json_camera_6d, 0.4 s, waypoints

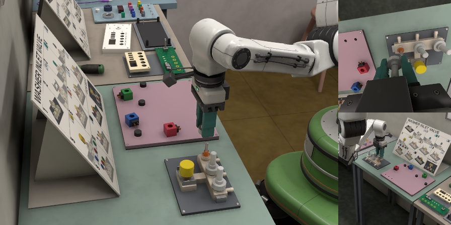R 85 34 1129, -2 83 55, 25 54 -80, 31. Base. Camera 744, 2 -84 -55
{"arm": {"position": [0.085, 0.034, 1.129], "rotation": [0.967, -0.122, 0.223, 0.253, 0.538, -0.804], "gripper": 0.031}, "base": [0.000, 0.000, 0.000]}

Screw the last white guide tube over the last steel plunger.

{"arm": {"position": [0.089, 0.065, 1.129], "rotation": [0.956, -0.141, 0.257, 0.292, 0.528, -0.797], "gripper": 0.000}, "base": [0.000, 0.000, 0.000]}
